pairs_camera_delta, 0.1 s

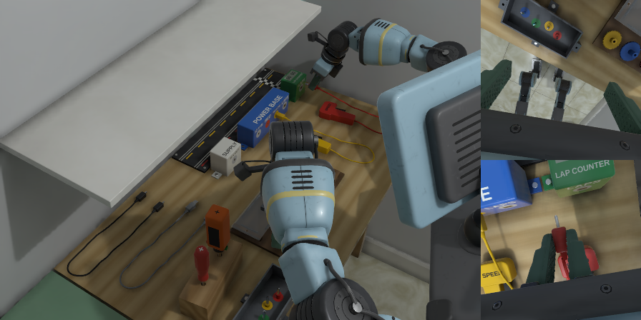R 234 -240 1654, -29 54 79, 54 -59 60, 15. L 86 117 1038, 0 72 70, 27 -67 69, 110. Base. Camera 1083, 0 -72 -70

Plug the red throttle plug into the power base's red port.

R: position x=-31 y=+19 z=-39 rotation rx=-0.2 ry=+0.0 rz=-0.1 grip=-8 | L: position x=+0 y=+0 z=+0 | base forward=+0 left=+0 turn_left=+0.0
